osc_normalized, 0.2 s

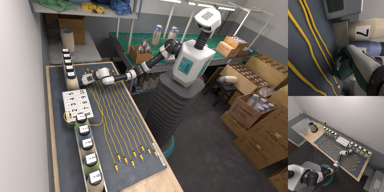R 538 -550 20, -9 -63 -77, 99 -14 0, 9, tips 17 30 107, 18 64 108, 6 43 74, -10 40 66, -21 39 60. Base. Camera 994 314 870, -62 -39 -68, -67 71 21

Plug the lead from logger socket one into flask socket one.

[0.004, 0.003, 0.046, 0.000, 0.000, 0.000, 0.80, 0.000, 0.000, 0.000, 0.000, 0.000, 0.000, 0.000, 0.000, 0.000, 0.000, 0.000, 0.000, 0.000, 0.000, 0.000, 0.000, 0.000, 0.000]
